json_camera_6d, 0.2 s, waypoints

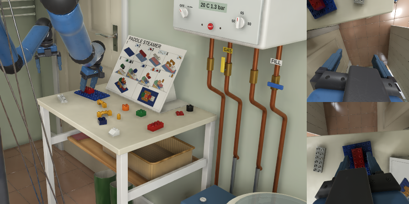R -326 -76 2007, -29 78 56, 68 -25 69, 53. L -524 -168 2044, 2 91 42, -94 16 -30, 94. Base. Camera 677, 2 -94 -35
{"right": {"position": [-0.326, -0.076, 2.007], "rotation": [-0.678, -0.578, 0.454, 0.677, -0.250, 0.693], "gripper": 0.053}, "left": {"position": [-0.524, -0.168, 2.044], "rotation": [0.338, 0.392, -0.856, -0.941, 0.156, -0.300], "gripper": 0.094}, "base": [0.000, 0.000, 0.000]}

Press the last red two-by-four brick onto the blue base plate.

{"right": {"position": [-0.315, -0.087, 1.981], "rotation": [-0.684, -0.573, 0.452, 0.671, -0.250, 0.698], "gripper": 0.053}, "left": {"position": [-0.523, -0.168, 2.043], "rotation": [0.338, 0.393, -0.855, -0.941, 0.156, -0.300], "gripper": 0.094}, "base": [0.000, 0.000, 0.000]}
